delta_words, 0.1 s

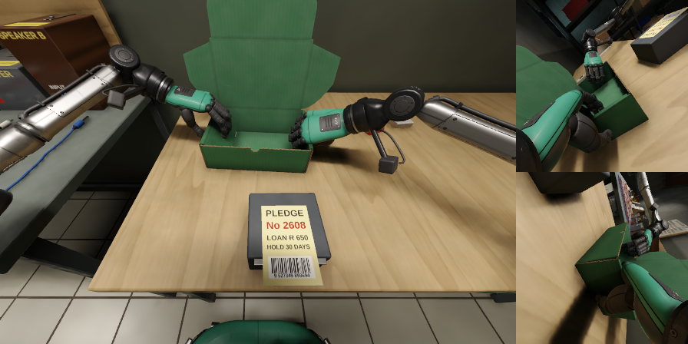R 126 310 361, -7 84 53, -100 -5 -6, 5, tips 14 41 123, 21 63 124, 4 61 125, -13 60 121, -27 63 109. L -117 285 376, 30 95 -1, -95 30 5, 36, tips 16 -25 123, 21 -75 125, 4 -77 124, -12 -75 121, -28 -74 109. Base. Head 0 30. Camera 334, 0 76 65, 100 0 0

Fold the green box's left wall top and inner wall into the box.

R right 2 down 21 away 1 tipaway 1 ccw 1 tipright 1 close 5t503514495i500499499m500498499r500499500l500500500 L left 1 down 6 away 2 tipleft 2 close 4t500498500i500504500m500502500r500500500l500502500 B500500500
